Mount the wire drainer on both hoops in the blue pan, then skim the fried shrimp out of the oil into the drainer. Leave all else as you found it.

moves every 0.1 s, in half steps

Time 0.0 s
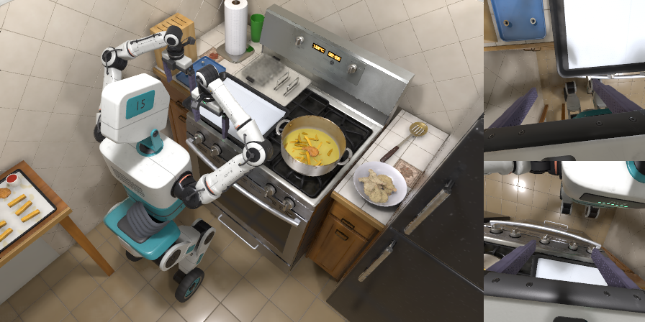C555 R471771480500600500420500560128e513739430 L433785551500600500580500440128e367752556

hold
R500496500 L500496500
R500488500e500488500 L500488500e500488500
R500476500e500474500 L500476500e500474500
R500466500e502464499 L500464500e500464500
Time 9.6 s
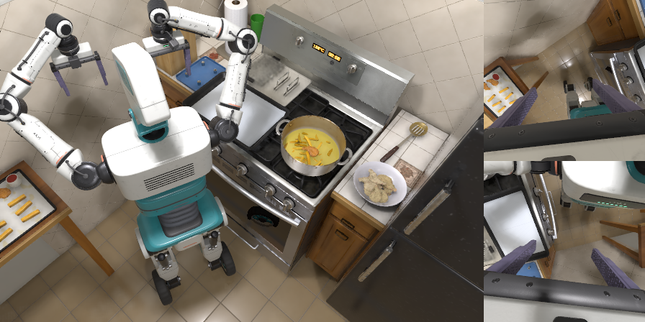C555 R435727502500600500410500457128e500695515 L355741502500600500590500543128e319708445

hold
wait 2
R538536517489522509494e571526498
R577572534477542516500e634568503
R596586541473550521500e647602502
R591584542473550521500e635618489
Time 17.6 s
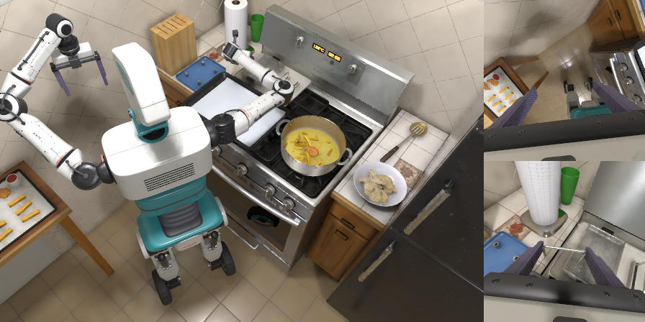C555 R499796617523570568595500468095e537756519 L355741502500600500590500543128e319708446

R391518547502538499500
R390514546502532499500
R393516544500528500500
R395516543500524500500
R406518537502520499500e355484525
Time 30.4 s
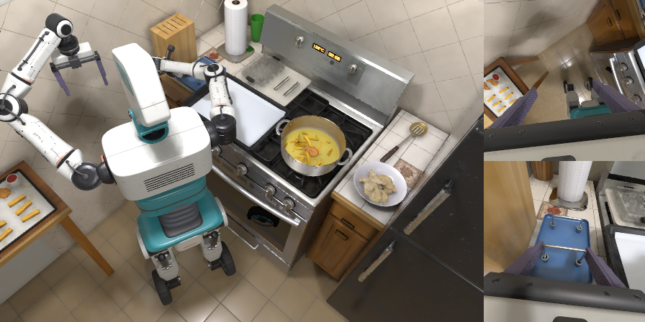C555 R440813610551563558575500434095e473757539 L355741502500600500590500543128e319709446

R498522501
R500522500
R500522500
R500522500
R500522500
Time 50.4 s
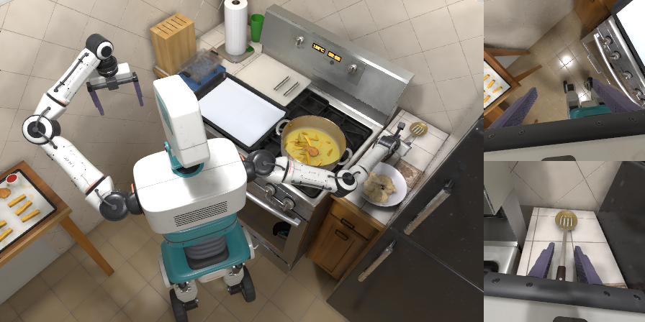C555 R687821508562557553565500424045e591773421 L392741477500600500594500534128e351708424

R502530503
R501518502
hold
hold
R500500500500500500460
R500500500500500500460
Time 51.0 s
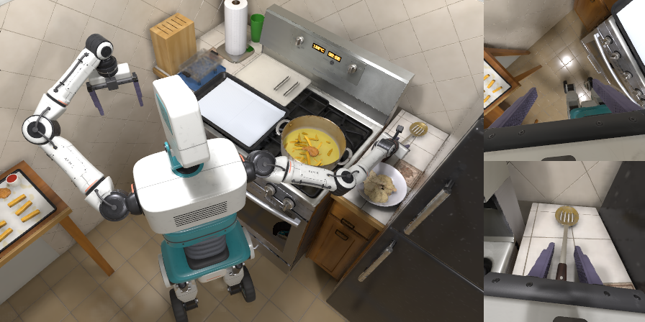C555 R688825508563557553565500424045e590774423 L392741477500600500594500534128e351708424

R500500500500500500460
hold
R500500500500500500460
R500500500500500500480
hold
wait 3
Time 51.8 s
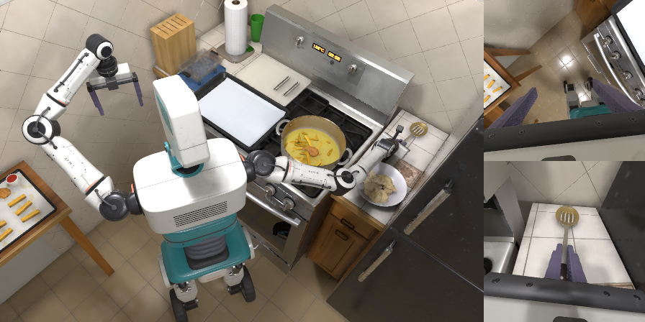C555 R688825508563557553565500424011e590774423 L392741477500600500594500534128e351708424

R497448499498498501500e505484488
R492398493e504472467
R474386476495490503500e503468450
R459404454493482504500e496476433
R445418437491474508500e492476426
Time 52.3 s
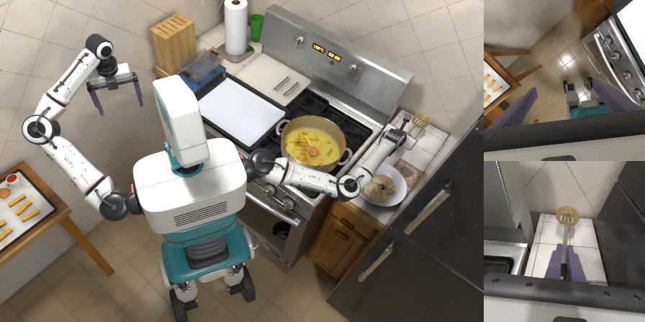C555 R681802501555562556572499431011e591768413 L392741477500600500594500534128e351708424

R432428424487468510500e486478425
R425432419485464511500e483478431
R423434420485464511500e482476441
R423436427485462511500e485472455
R422436437484458509500
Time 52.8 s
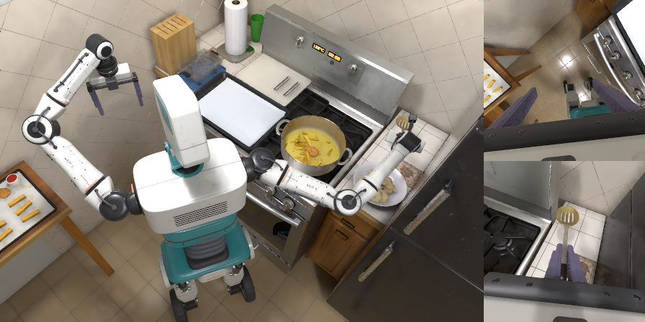C555 R661784480530574561591498458011e587761395 L392741477500600500594500534128e351708424

R422436453483454507500
R420438466482452506500
R420440482483446503500
R420440493483442503500
R421442500482440501500
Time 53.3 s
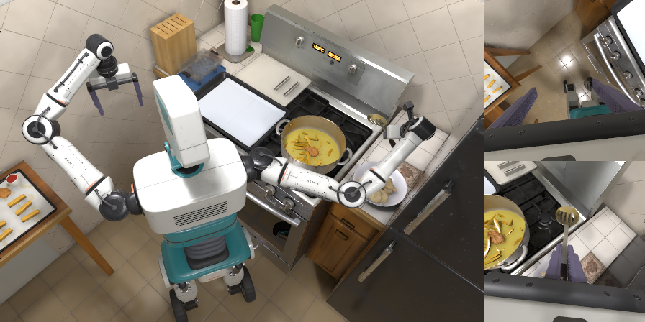C555 R640767473499584555600497507011e588748395 L392741477500600500594500534128e351708424

R423446503483438498500
R429454502482438497500e507436540
R436462498481440495500e498424532
R444470496482442489500e489420520
R450476494483442487500e482424517
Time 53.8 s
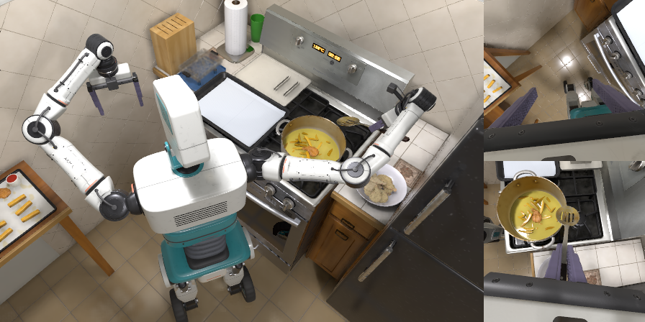C555 R623756472480593532580497560011e588730404 L392741477500600500594500534128e351708424

R457480493483442487500e482434520
R461486493482444485500e483448519
R468500493484448484500e488466512
R477512493486456485500e489476502
R492534493490470487500e491486492
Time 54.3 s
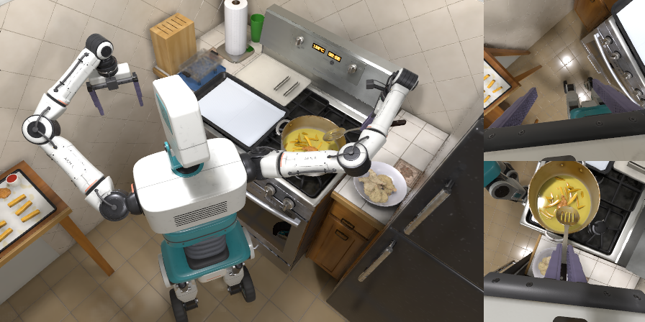C555 R614756470484598508543499590011e584717408 L392741477500600500594500534128e351708424

R503558494493480488500e496500486
R511572496494486490500e504518484
R514568496497490490500
R508542498
R503512498498498497500
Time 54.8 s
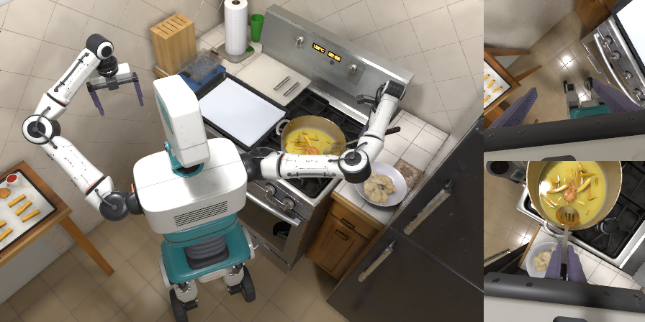C555 R616771469491600503534500594011e584720404 L392741477500600500594500534128e351708424

R500500500499500498500
hold
R500502500
R505514501503496505500
R507528505505490509500
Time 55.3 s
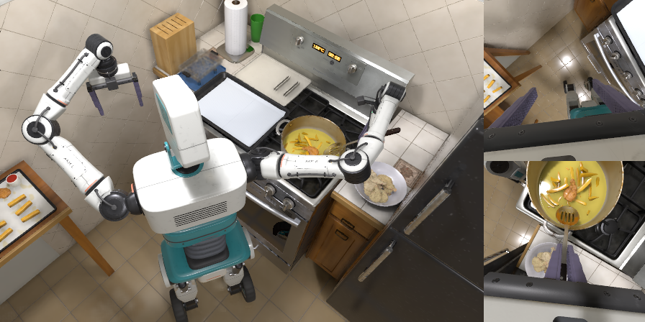C555 R617773469489599504532499595011e585721404 L392741477500600500594500534128e351708424

R506534506505492513500
R500528504505496513500
R498516501
R499504498501500502500
hold
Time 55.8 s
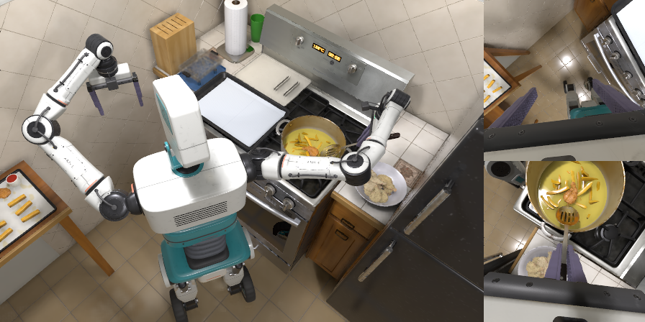C555 R617778470482598507529499596011e587725405 L392741477500600500594500534128e351708424

hold
R498504501501500502500
R495508503500498504500
R493512504501498506500
R493512504501500506500
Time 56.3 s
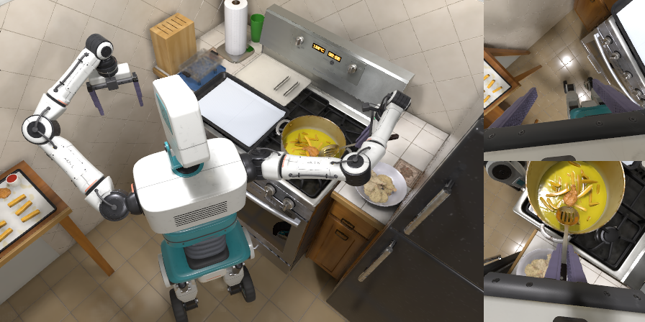C555 R616780471478597507528499596011e587726405 L392741477500600500594500534128e351708424

R497506502502500503500
hold
hold
hold
hold
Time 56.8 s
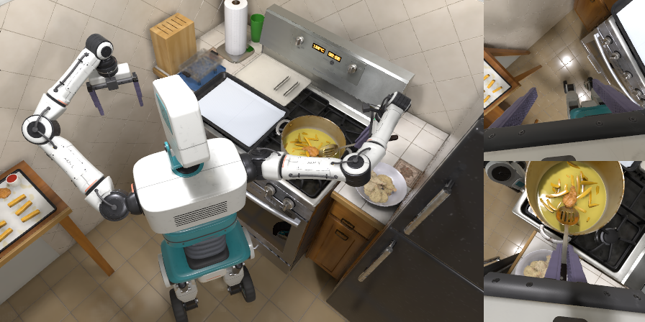C555 R616781471477597508528499596011e588727405 L392741477500600500594500534128e351708424

hold
hold
hold
hold
hold
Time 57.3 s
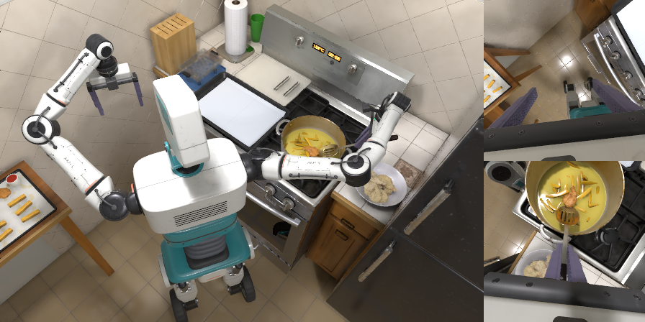C555 R616781471477597508528499596011e588727405 L392741477500600500594500534128e351708424

R495498499
R489494497500502500500
R486484499498504497500
R483474503496504493500
R481470504496502493500
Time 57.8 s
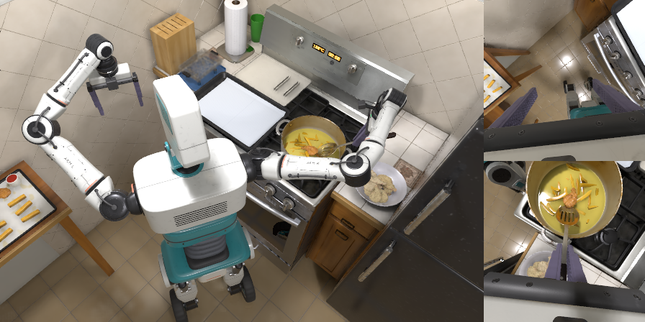C555 R613778471480598507530499595011e586725404 L392741477500600500594500534128e351708424

R481470504496502493500
R484470505496502493500
R484472505497502495500
R490482503498502497500
hold
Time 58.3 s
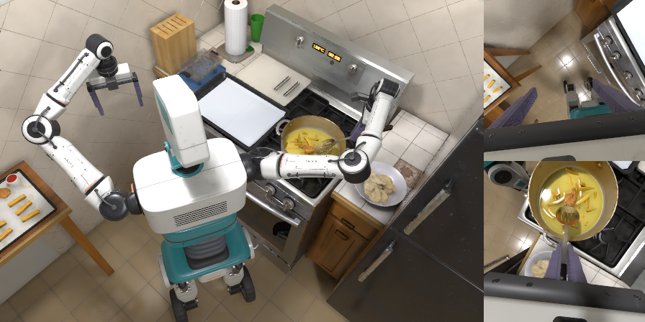C555 R609771472487599504532500595011e584720404 L392741477500600500594500534128e351708424

hold
R500500500
hold
hold
hold
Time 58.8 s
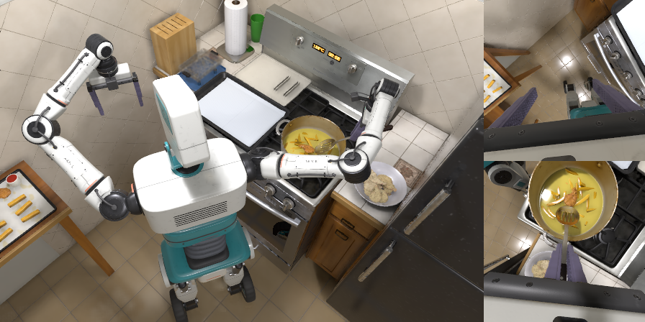C555 R609771472486599504532500595011e584720404 L392741477500600500594500534128e351708424

hold
hold
R511518491504502507500
R523538484507504517500
R528548484509504520500
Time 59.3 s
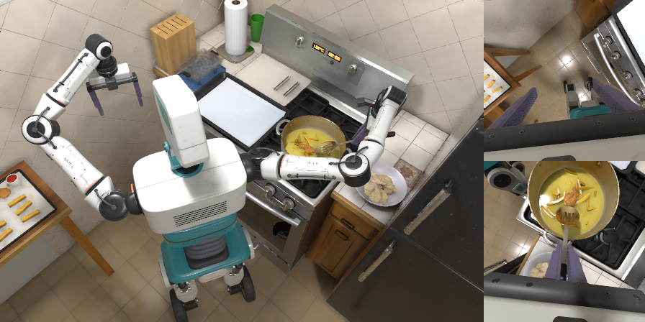C555 R611775470480598507533500594011e585723403 L392741477500600500594500534128e351708424

R524548486508504518500
R509540492507504517500
R493532500507504517500
R483526507506502515500
R481520516505496513500
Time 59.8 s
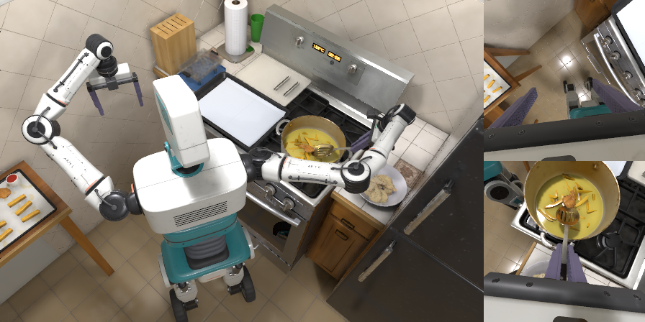C555 R612786469463592516536499593011e588732402 L392741477500600500594500534128e351708424

R488512523504488511500
R492504530503480510500
R487498538500476504500e511496551
R482496541500476500500e508486549
R486498524499484498500e503488529
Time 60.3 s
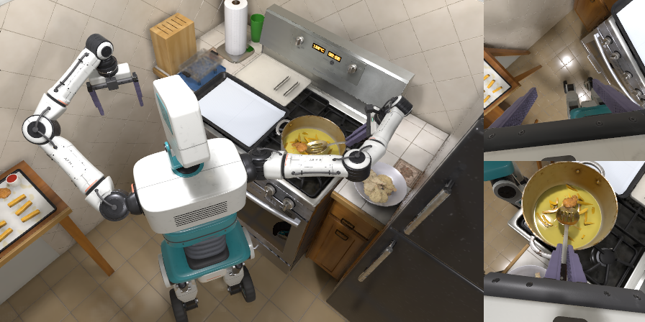C555 R608786478456589509518499598011e591733413 L392741477500600500594500534128e351708424

R495500507e501494509
hold
hold
hold
hold
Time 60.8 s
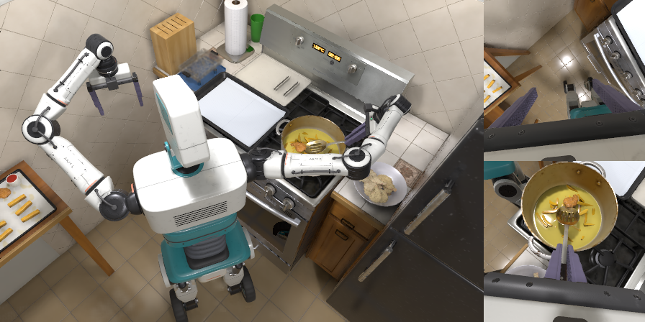C555 R608787479456589508517499599011e591732414 L392741477500600500594500534128e351708424

R500498500
hold
hold
hold
hold
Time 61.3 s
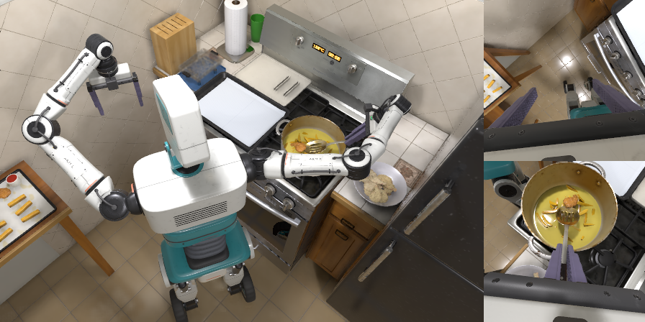C555 R608786479456589508517499599011e591732414 L392741477500600500594500534128e351708424

hold
hold
hold
hold
hold
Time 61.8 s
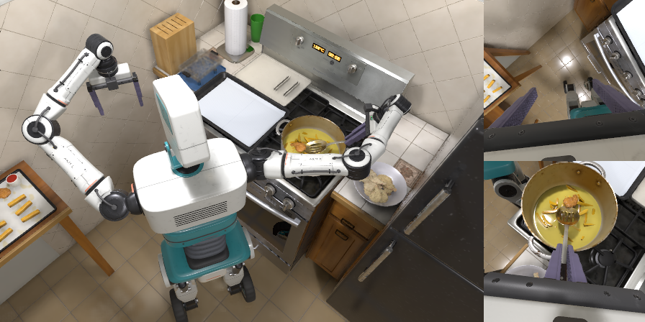C555 R608786479456589508517499599011e591732414 L392741477500600500594500534128e351708424

hold
hold
hold
hold
hold
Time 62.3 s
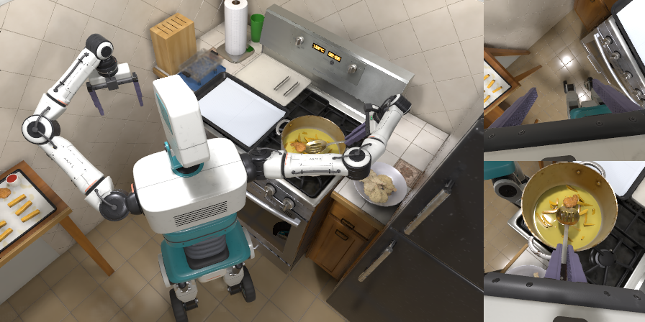C555 R608786479456589508517499599011e591732414 L392741477500600500594500534128e351708424

hold
hold
hold
hold
hold
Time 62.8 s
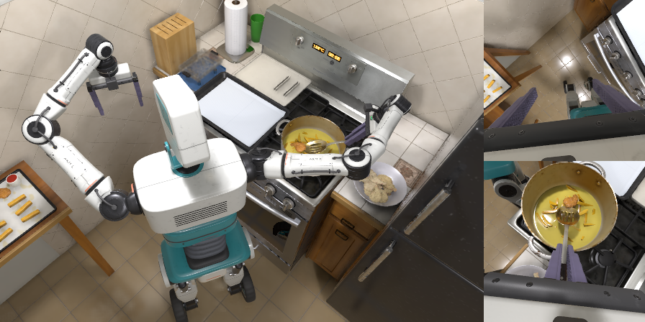C555 R608786479456589508517499599011e591732414 L392741477500600500594500534128e351708424

hold
hold
hold
hold
hold
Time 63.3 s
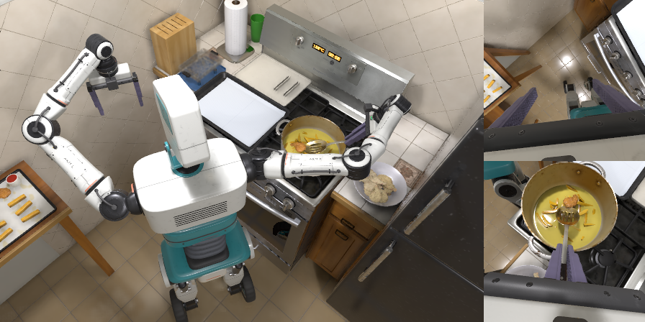C555 R608786479456589508517499599011e591732414 L392741477500600500594500534128e351708424

hold
hold
hold
hold
hold
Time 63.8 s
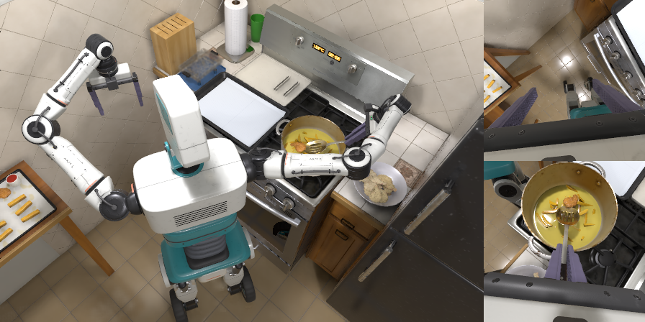C555 R608786479456589508517499599011e591732414 L392741477500600500594500534128e351708424

hold
hold
hold
hold
hold
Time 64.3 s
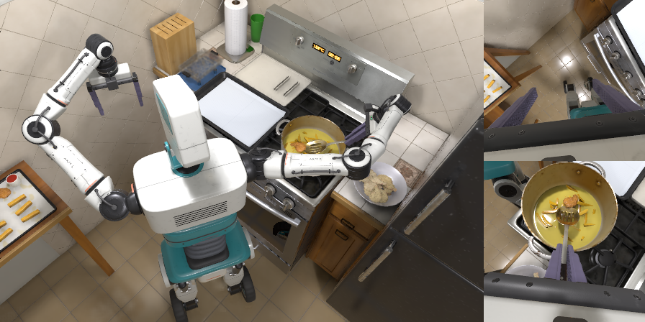C555 R608786479456589508517499599011e591732414 L392741477500600500594500534128e351708424

hold
hold
hold
hold
hold
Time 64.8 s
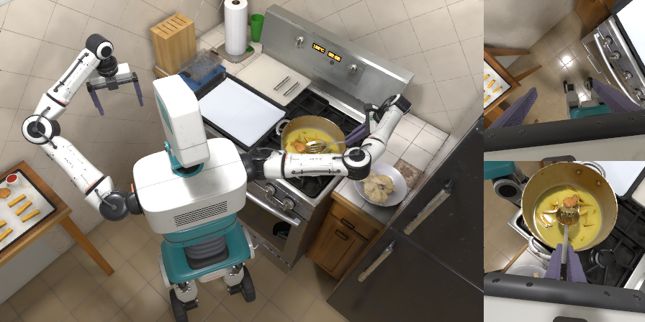C555 R608786479456589508517499599011e591732414 L392741477500600500594500534128e351708424

hold
hold
hold
hold
hold
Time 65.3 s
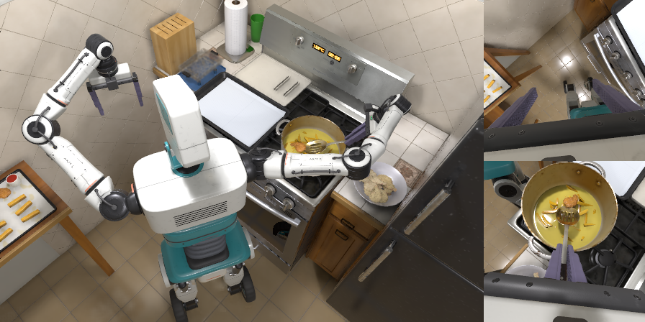C555 R608786479456589508517499599011e591732414 L392741477500600500594500534128e351708424

hold
hold
hold
hold
hold
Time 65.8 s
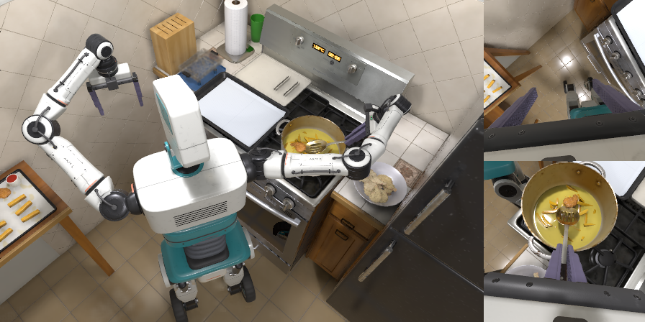C555 R608786479456589508517499599011e591732414 L392741477500600500594500534128e351708424

hold
hold
hold
hold
hold
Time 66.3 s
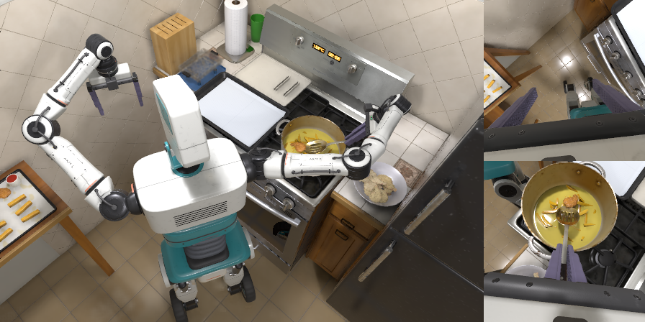C555 R608786479456589508517499599011e591732414 L392741477500600500594500534128e351708424

hold
hold
hold
hold
hold
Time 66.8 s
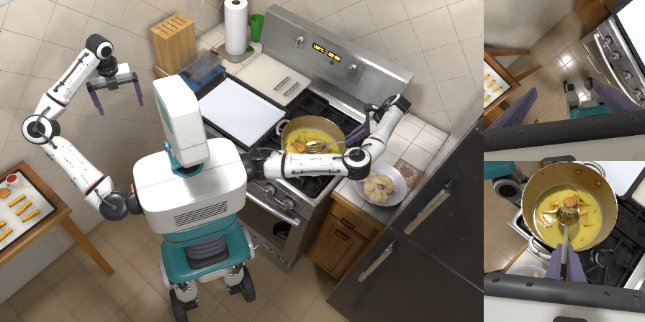C555 R608786479456589508517499599011e591732414 L392741477500600500594500534128e351708424

hold
hold
hold
hold
hold
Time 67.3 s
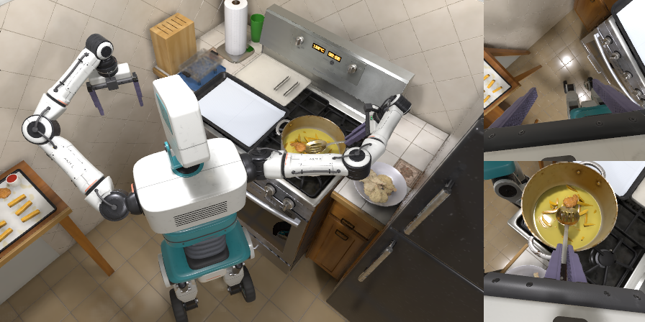C555 R608786479456589508517499599011e591732414 L392741477500600500594500534128e351708424

hold
hold
hold
hold
hold
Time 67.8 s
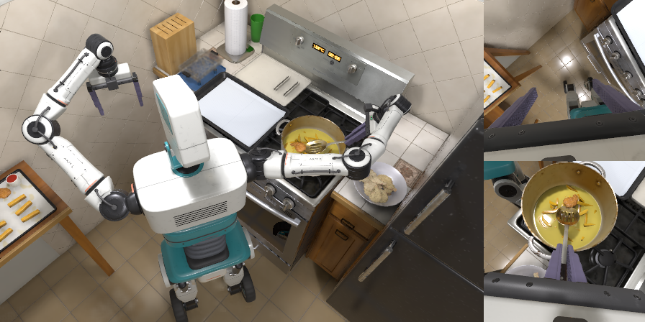C555 R608786479456589508517499599011e591732414 L392741477500600500594500534128e351708424

hold
hold
hold
hold
hold
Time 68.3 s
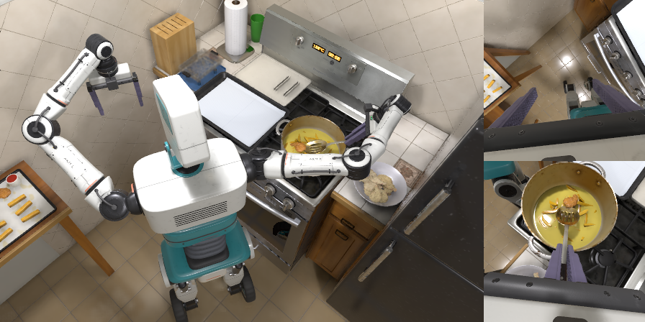C555 R608786479456589508517499599011e591732414 L392741477500600500594500534128e351708424

hold
hold
hold
hold
hold
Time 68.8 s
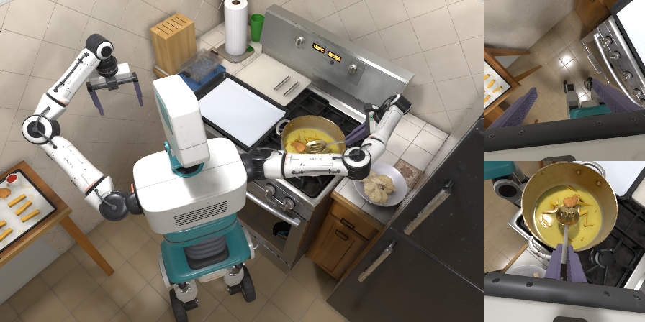C555 R608786479456589508517499599011e591732414 L392741477500600500594500534128e351708424

hold
hold
hold
hold
hold
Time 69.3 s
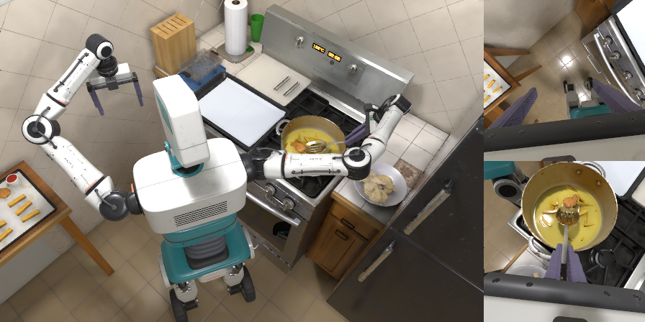C555 R608786479456589508517499599011e591732414 L392741477500600500594500534128e351708424

hold
hold
hold
hold
hold
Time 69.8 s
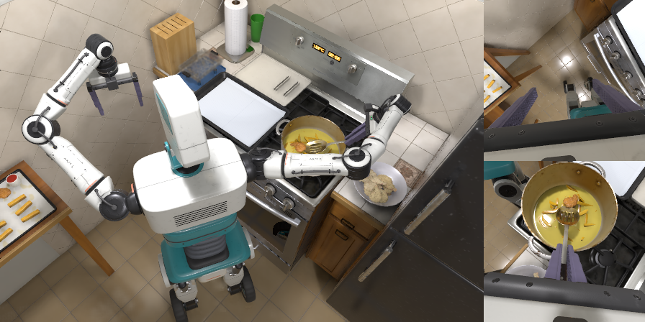C555 R608786479456589508517499599011e591732414 L392741477500600500594500534128e351708424

hold
hold
hold
hold
hold
